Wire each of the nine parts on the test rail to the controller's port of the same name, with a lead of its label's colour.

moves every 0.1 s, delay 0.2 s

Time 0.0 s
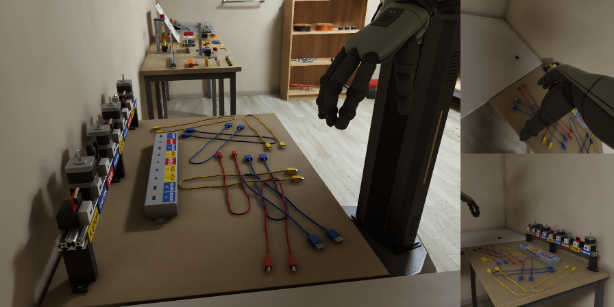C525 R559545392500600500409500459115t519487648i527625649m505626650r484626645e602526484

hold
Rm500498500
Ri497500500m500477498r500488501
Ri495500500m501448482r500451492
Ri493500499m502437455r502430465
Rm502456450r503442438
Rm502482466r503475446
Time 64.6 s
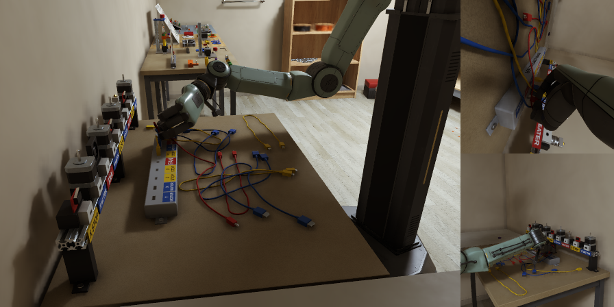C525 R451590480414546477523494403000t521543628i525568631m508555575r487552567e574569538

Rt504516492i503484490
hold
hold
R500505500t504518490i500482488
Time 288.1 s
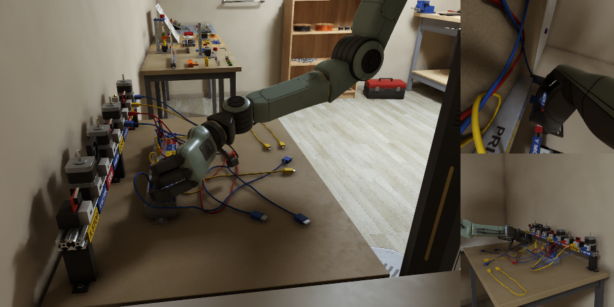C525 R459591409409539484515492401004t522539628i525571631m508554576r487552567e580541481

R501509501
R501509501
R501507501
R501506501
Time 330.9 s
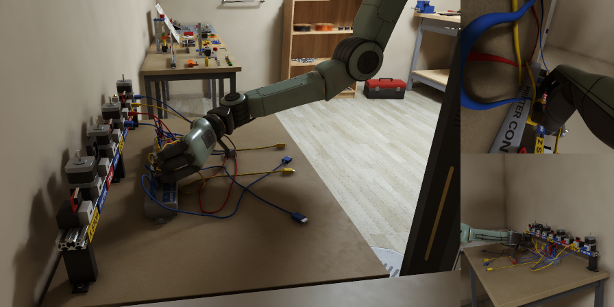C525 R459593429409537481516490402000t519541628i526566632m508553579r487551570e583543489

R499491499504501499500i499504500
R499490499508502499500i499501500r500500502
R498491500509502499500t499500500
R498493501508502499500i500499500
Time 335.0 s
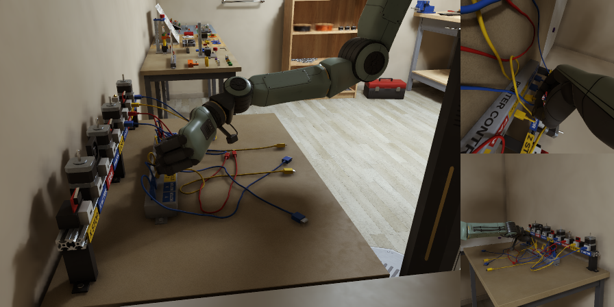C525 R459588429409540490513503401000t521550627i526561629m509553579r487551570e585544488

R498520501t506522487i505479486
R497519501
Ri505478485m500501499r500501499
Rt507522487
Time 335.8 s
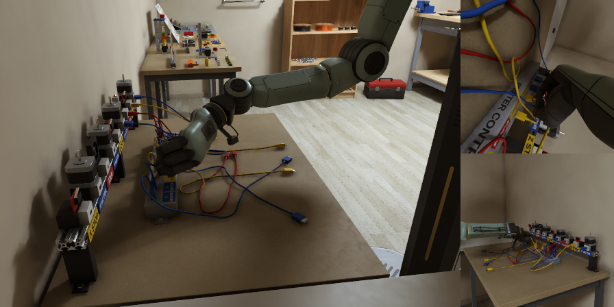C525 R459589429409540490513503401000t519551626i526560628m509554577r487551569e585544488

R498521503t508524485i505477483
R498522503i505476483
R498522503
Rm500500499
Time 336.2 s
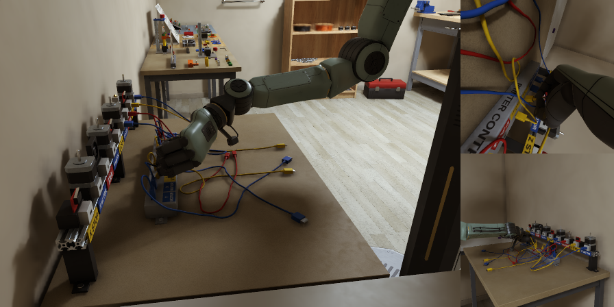C525 R459589429409540489513503401000t517551625i526560628m509554576r487551568e585544488

hold
hold
hold
R497523504
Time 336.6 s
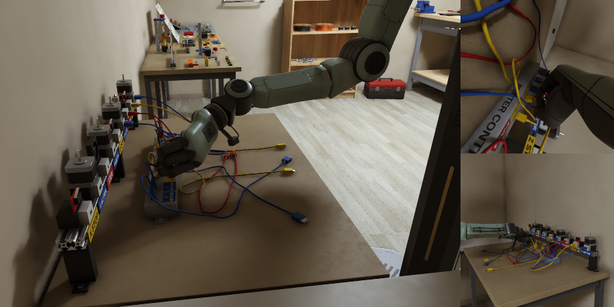C525 R460589429409540489513503401000t517551625i526560628m509554576r487551568e585544488

R497524504
R497525504
R497526504
hold
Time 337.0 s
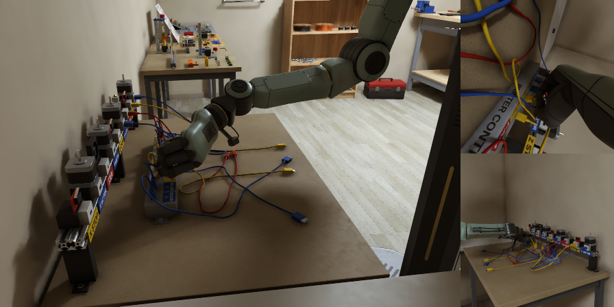C525 R460589429409540489513503401000t517551625i526560628m509554576r487551568e585544488

hold
R497522503
R497518503
R496514502
R496510502
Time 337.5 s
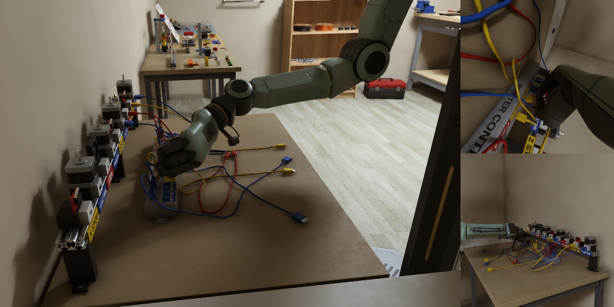C525 R460589429409540489513503401000t517551625i526560628m509554576r487551568e585544488

R495508502
R494506502
R494505502
R495505502
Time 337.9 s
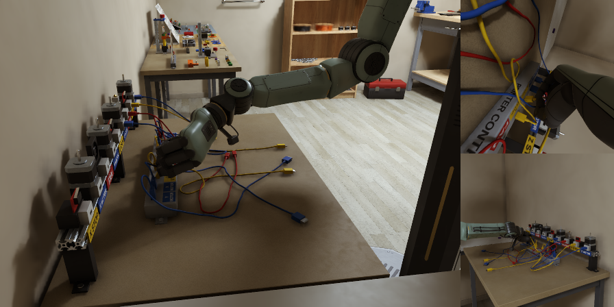C525 R459589429409541490513503401000t517551626i526560628m509554576r487551568e585544488

R495505502
R496505501
hold
R498505501t510524484i505477483
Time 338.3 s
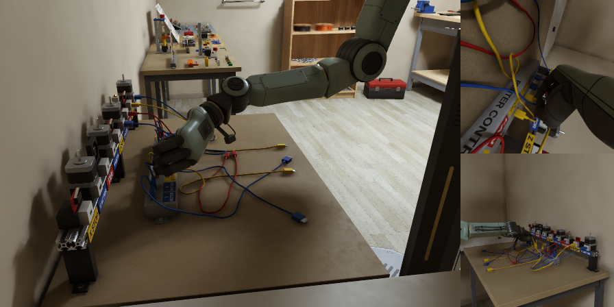C525 R457588429409541490513503401000t517551626i526560628m509554576r487551568e584544488

hold
hold
hold
Rt510525484
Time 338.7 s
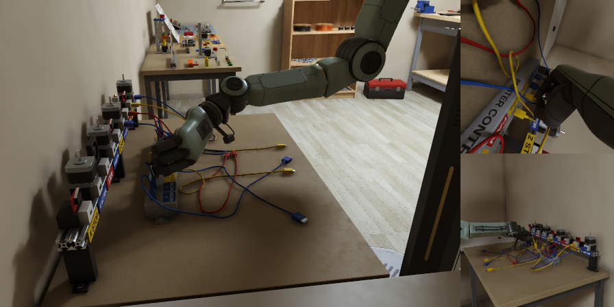C525 R457588429409541490513503401000t517551626i526560628m509554576r487551568e583543488

hold
hold
R499505502i505477482
hold
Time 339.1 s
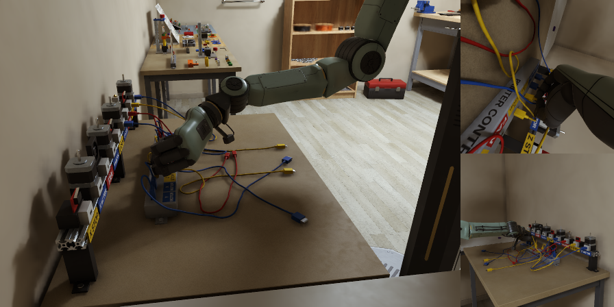C525 R457588429409541490513503401000t517551626i526559628m509554576r487551568e583543487

hold
hold
R500505501
hold
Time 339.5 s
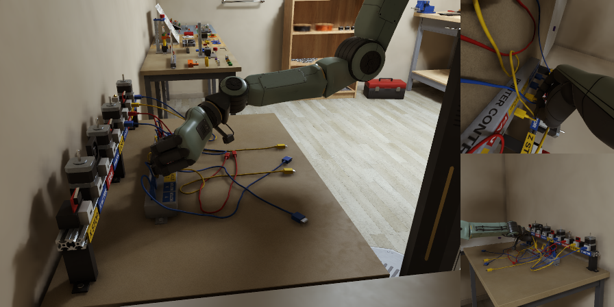C525 R456588429409541490513503401000t517551626i526559628m509554576r487551568e583543488

hold
hold
R500505501
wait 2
R499505501
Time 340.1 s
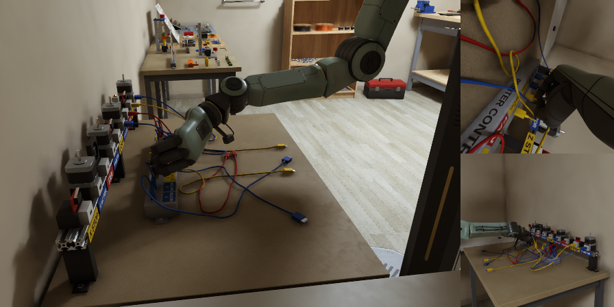C525 R456588429409541490513503401000t517552626i526559628m509554576r487551568e583543488

R498505501
R497505501
R496505501
R497505501
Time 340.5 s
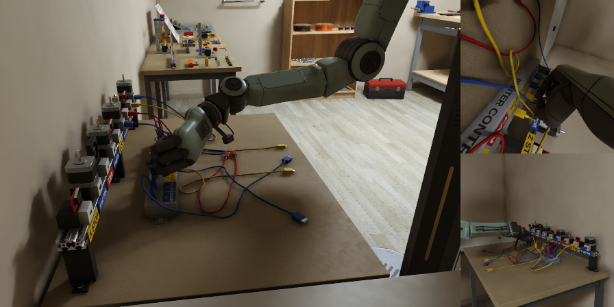C525 R456588429409541490513503401000t517552626i526559628m509554576r487551568e583543487

R498505501
R499506501
R499506501
hold
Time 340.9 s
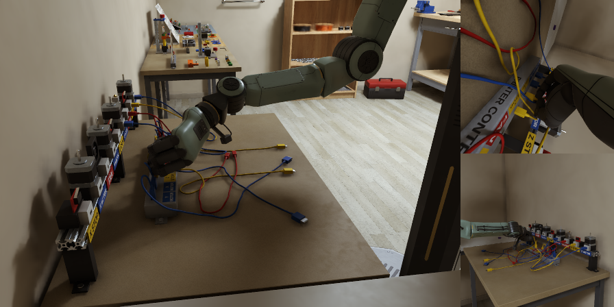C525 R455588429409541490513503401000t517552626i526559628m509554576r487551568e582543487

hold
hold
hold
R501507501
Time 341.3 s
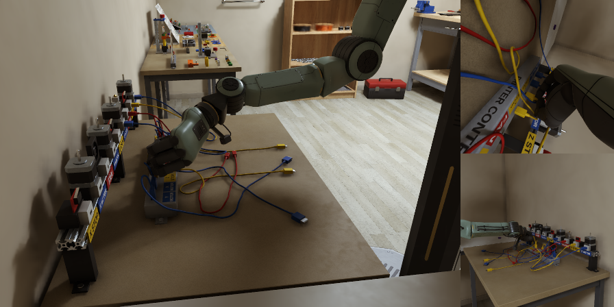C525 R455588429409541490513503401000t516552626i526559628m509554576r487551568e581542487

R501509501
R501511501
R502512501
R502514501
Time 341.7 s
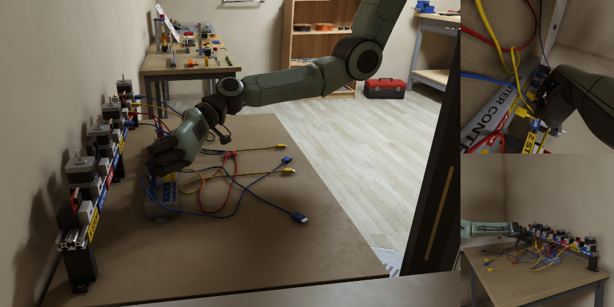C525 R454588429409540490513503401000t516552626i526559628m509554576r487551568e581542487

R502515500
R502514501
R502515501
hold
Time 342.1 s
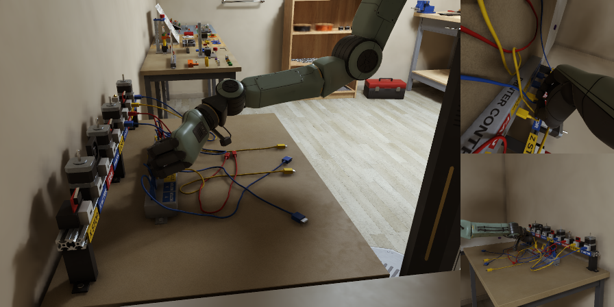C525 R455589428409540489513503401000t516552626i526559628m509554576r487551568e581542487

hold
hold
R501507501t510521486i504480485m500500501
R501500500t508508494i502493494m499499506r500498505
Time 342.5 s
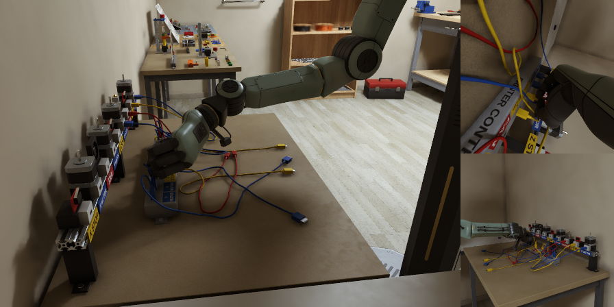C525 R455589428409541489513503401000t516552626i526559628m509554576r487551568e581542487

R500499500t504492501i498510501m499499507r500500508
Rt506486503i498516503m499501509r500498510
R501498500t504486504i497518504m500500508
R502499499t506487503i498516504r500498504
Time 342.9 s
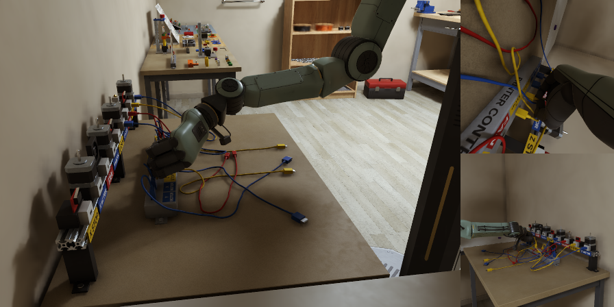C525 R454589428410541490513504401000t517549625i526562627m508553582r487550574e581543487

R503499498t505492502i498513503m500499503
R506498498t503493501i498512502
R513494499t502495501i498510502
R519488500
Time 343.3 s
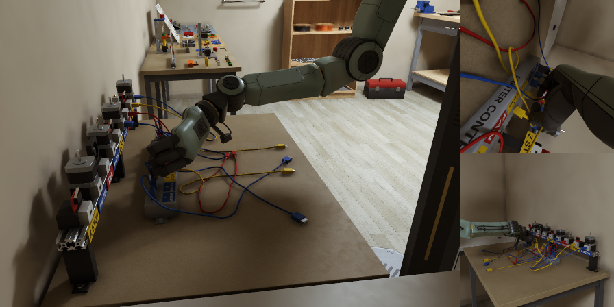C525 R455587429409541489513504401008t524536629i524574630m508553589r487548580e582543487

R523481501t499500500
R522480502t498504500i501495500
R516485503t498505499i501493499
R509491502i501493499
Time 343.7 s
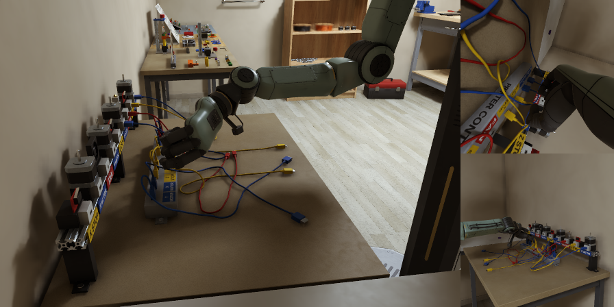C525 R464581429409541489513504401016t524533629i522583631m508553589r487548580e590545489

R504496501
R501498500t499501500
R500499500
hold
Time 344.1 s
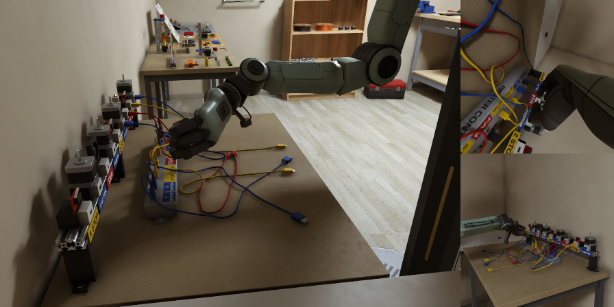C525 R467578430409541490513504401008t523537629i524575631m508553589r487548580e595547490

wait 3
R500500501
R500500502 B500500502
B500500503
R499500501 B500500504
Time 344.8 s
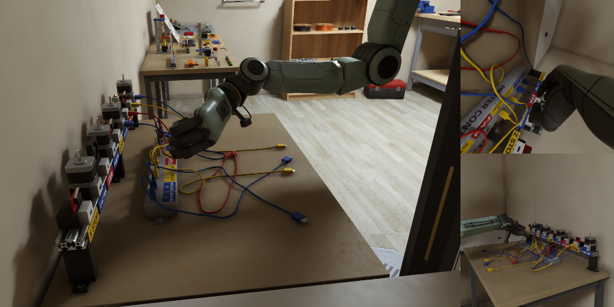C525 R467578430409541490513504401007t522538629i524575630m508553589r487548580e595547490

R499500502500501500500 B500500504
R499500503 B500500505
R499500504500501500500 B500500506
R499500505 B500500507
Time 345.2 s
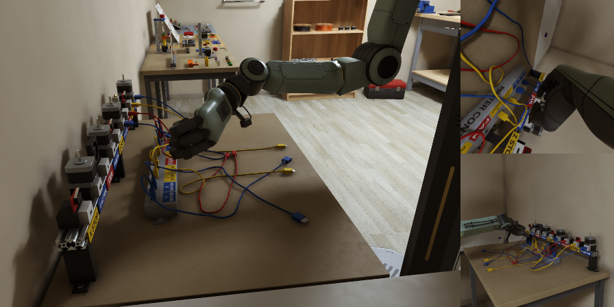C525 R468578429409541489513504401007t522538629i524575630m508553589r487548580e595547490

R498500506500501500500 B500500508
R498500507500502500500 B500500508
R497500508 B500500509
R497500510500501500500 B500500509
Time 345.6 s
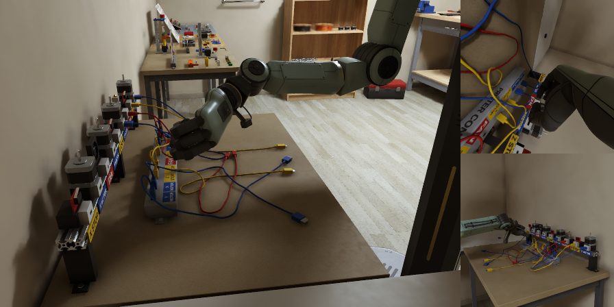C525 R468577428409541489514504401007t522538629i524575630m508553589r487548580e595547490

R497500511500502500500 B500500510
R497500511500502500500 B500500511
R497500510500502500500 B500500512
R496500511500503500500 B500500512
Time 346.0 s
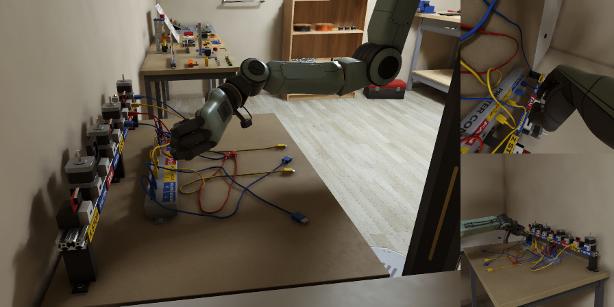C525 R468577428409541488514503401007t522538629i524575630m508553589r487548580e595547490

R495500513500503500500 B500500513
R496500514500502500500 B500500513
R496500514500502500500 B500500514
R495500515500503500500 B500500515
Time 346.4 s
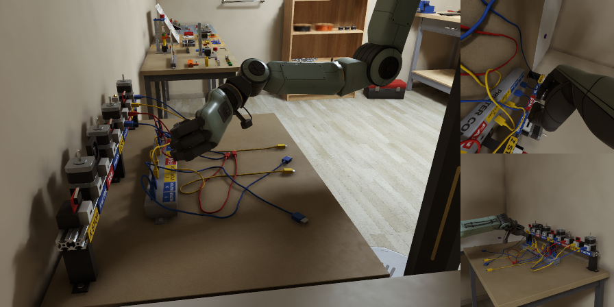C525 R468577427410541488515503401007t522538629i524575630m508553589r487548580e595547489

R495500515500503500500 B500500516
R495500516500503500500 B500500516
R494500517500504500500 B500500516
R494500518500504500500 B500500517
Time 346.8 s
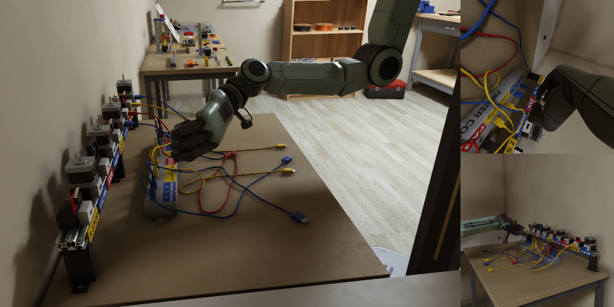C525 R469578426410541487516503401007t522538629i524575630m508553589r487548580e596547489

R494500518501503501500 B500500518
R494500518501503501500 B500500519
R493500519500504500500 B500500519
R493500520500504500500 B500500519
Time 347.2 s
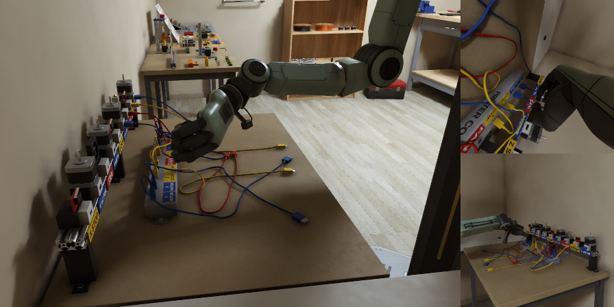C525 R469578425409540487516504401007t522538629i524575630m508553589r487548580e596547488

R493500521500504500500 B500500519
R493500522500504500500 B500500520
R493500522500504500500 B500500521
R493500521500505500500 B500500522
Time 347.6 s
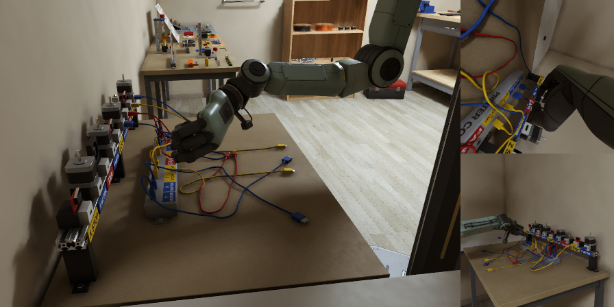C525 R469578425410540487516503401007t522538629i524575630m508553589r487548580e596547487

R492500522500505500500 B500500522
R492500523500504500500 B500500522
R492500525500505500500 B500500522
R492500525500505500500 B500500522
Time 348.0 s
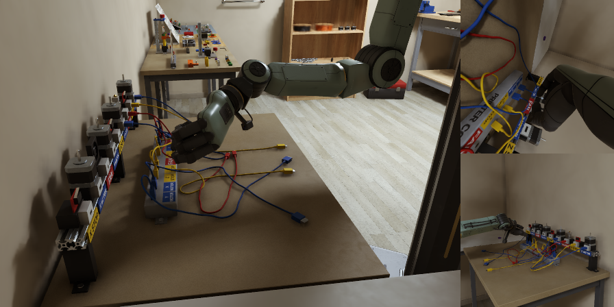C525 R469578424410540486516503401007t522538629i524575630m508553589r487548580e596547486

R492500525501505500500 B500500523
R492500524501505500500 B500500524
R492500524500504500500 B500500524
R491500526500505500500 B500500523
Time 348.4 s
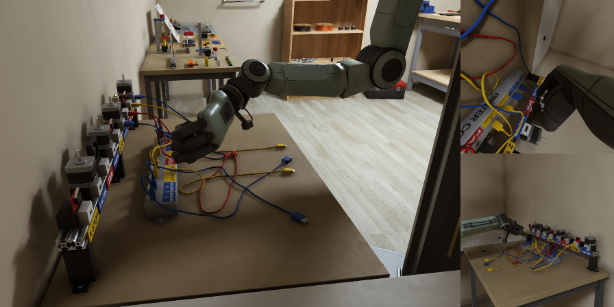C525 R469578424410541486516504401007t522538629i524575630m508553589r487548580e596548486

R490500527500505500500 B500500524
R491500526500505500500 B500500524
R491500526500505500500 B500500524
R491500526500505500500 B500500524
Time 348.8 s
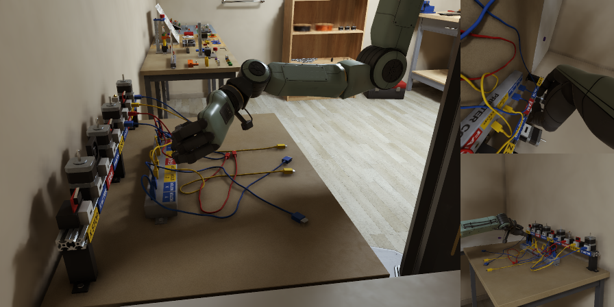C525 R469578424410541486517503402007t522538629i524575630m508553589r487548580e597548485

R491500526500506500500 B500500525
R491500526501506500500 B500500525
R491500527501505500500 B500500525
R491500527500505500500 B500500525
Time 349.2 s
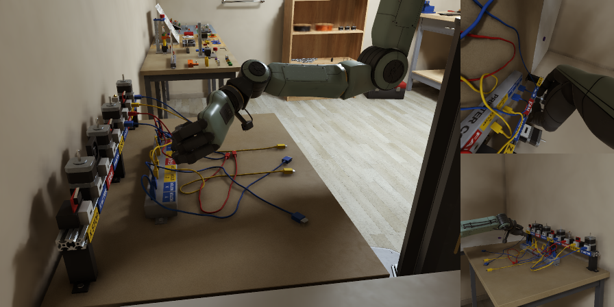C525 R470578424410541486517503401007t522538629i524575630m508553589r487548580e597548483

R491500527500505500500 B500500525
R491500528500505500500 B500500525
R491500528500506500500 B500500525
R490500527500506500500 B500500525
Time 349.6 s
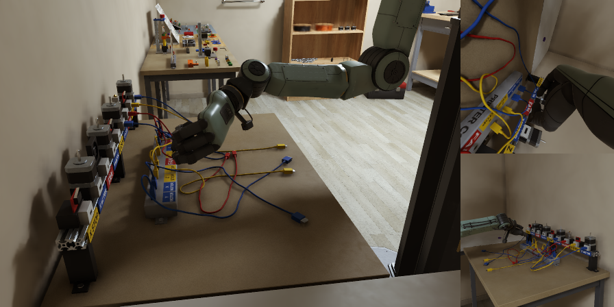C525 R470578423410541486517503402007t522538629i524575630m508553589r487548580e597548482

R490500527500505500500 B500500525
R491500528501505500500 B500500525
R491500528501506500500 B500500525
R491500527500506500500 B500500525
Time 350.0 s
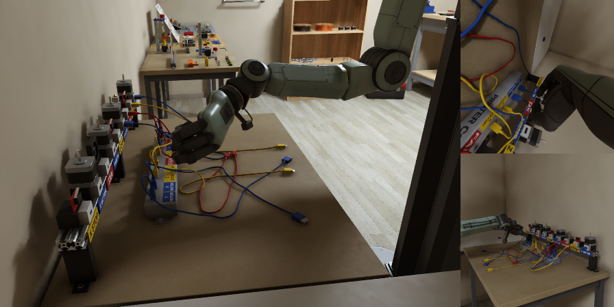C525 R470578423410541485517503402007t522538629i524575630m508553589r487548580e597548481

R491500527500505500500 B500500524
R491500527500505500500 B500500524
R490500527500505500500 B500500524
R491500526500505501500 B500500524
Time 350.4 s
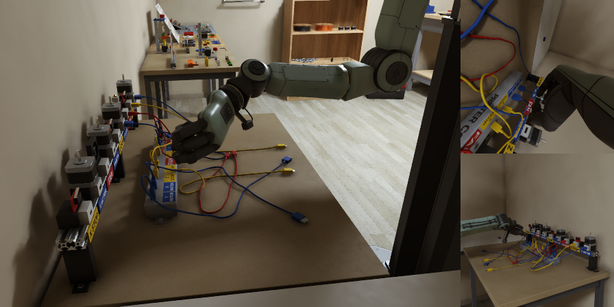C525 R470577424410541486517503402007t522538629i524575630m508553589r487548580e598548480

R491500526500505501500 B500500524
R491500526501506500500 B500500524
R491500526501506500500 B500500523
R491500526500505500500 B500500522
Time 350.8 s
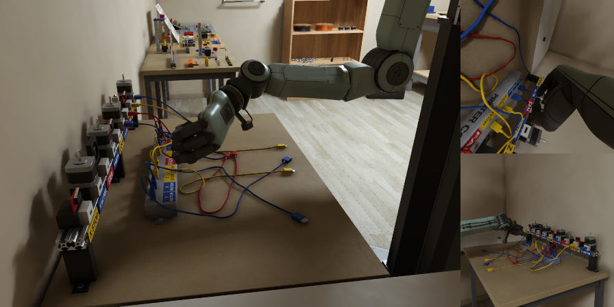C525 R470578424410540486517503402007t522538629i524575630m508553589r487548580e598548479

R491500526500505500500 B500500522
R491500525500505500500 B500500523
R492500524500505500500 B500500522
R492500524500505500500 B500500521
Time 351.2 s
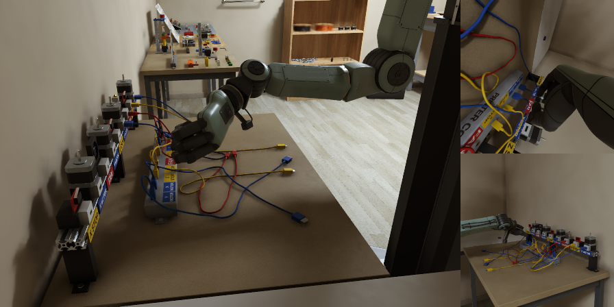C525 R469578424410540486516504401007t522538629i524575630m508553589r487548580e598548477

R492500524500505500500 B500500521
R492500524500504500500 B500500521
R492500523501504500500 B500500520
R492500523501505500500 B500500519
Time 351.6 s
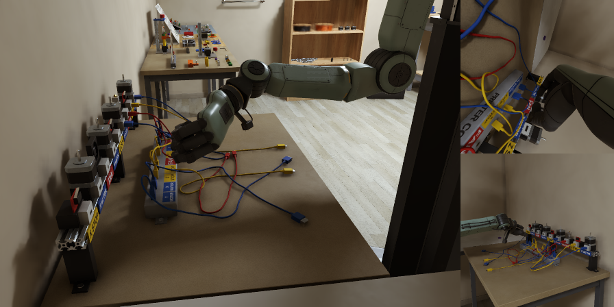C525 R469578425410541487516503401007t522538629i524575630m508553589r487548580e599548476

R493500522500505500500 B500500519
R493500521500504500500 B500500519
R493500520500504500500 B500500518
R493500521500504500500 B500500517
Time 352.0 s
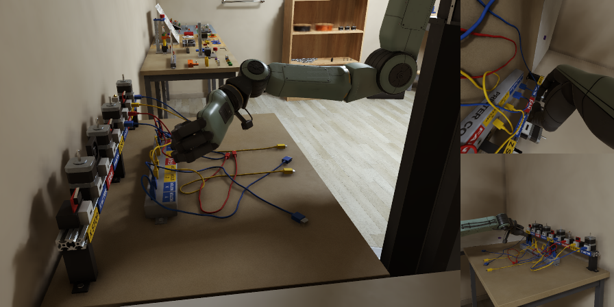C525 R469578425410541487516503401007t522538629i524575630m508553589r487548580e599548475

R493500520500504500500 B500500517
R494500519500504500500 B500500516
R494500519500504500500 B500500516
R494500518500503500500 B500500515
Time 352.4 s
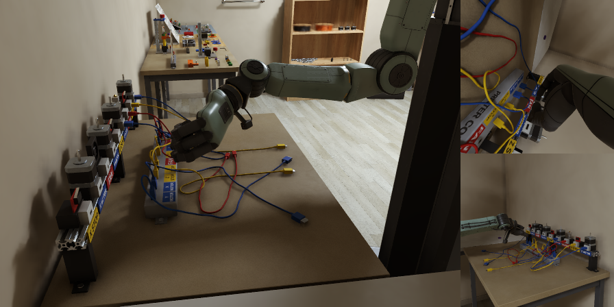C525 R469578426410541487516503401007t522538629i524575630m508553589r487548580e599548474

R494500517501503500500 B500500515
R495500516501503500500 B500500514
R495500516500503500500 B500500513
R495500516500503500500 B500500512
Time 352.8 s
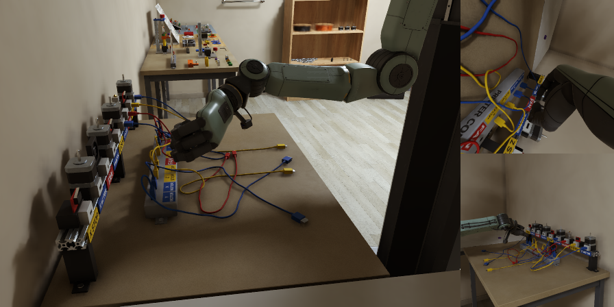C525 R469578426410541487515504401007t522538629i524575630m508553589r487548580e599548474

R495500515500503500500 B500500512
R495500514500503500500 B500500511
R496500512500503500500 B500500510
R496500512500503500500 B500500510
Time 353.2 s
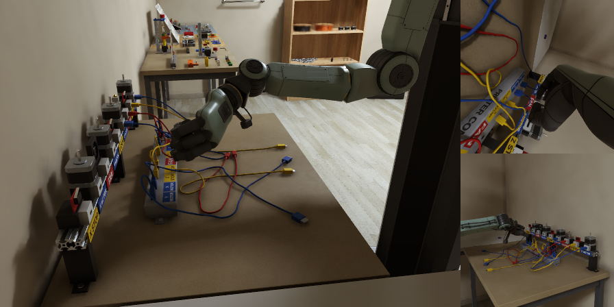C525 R468578427410541488515503401007t522538629i524575630m508553589r487548580e599548473

R496500512 B500500509
R497500511500502500500 B500500508
R497500510 B500500508
R497500509500502500500 B500500507
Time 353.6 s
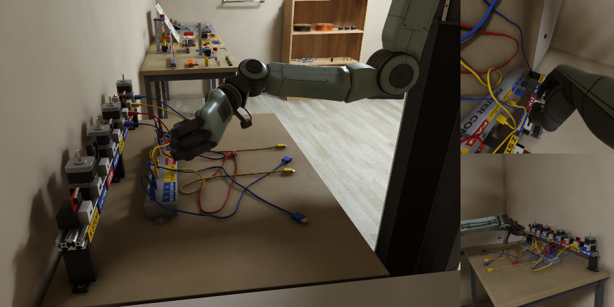C525 R468578428409541488515503401007t522538629i524575630m508553589r487548580e599548473

R497499508500502500500 B500500506
R497500508501502500500 B500500505
R498500507 B500500505
R498500506500501500500 B500500504
